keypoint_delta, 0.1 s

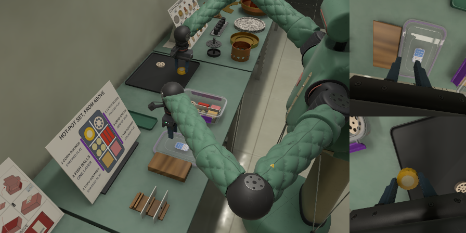R 36 929 1429, 0 100 1, -92 0 39, 48. L -11 902 903, 0 100 1, 39 0 92, 30. Base. Camera 1863, 0 67 74, 100 0 0

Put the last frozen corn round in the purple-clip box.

R504495448495501501505501496 L500500500 B500500500
